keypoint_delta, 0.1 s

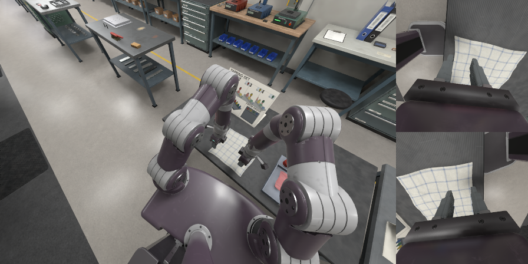R 254 730 261, 0 100 1, -67 1 -75, 40. L 112 730 374, -1 100 -1, 66 1 75, 40. Base. Camera 848, 0 85 53, 100 0 0

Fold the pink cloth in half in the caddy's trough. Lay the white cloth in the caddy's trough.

R501511496500500499500500499 L496511502501501499501501499 B500500500
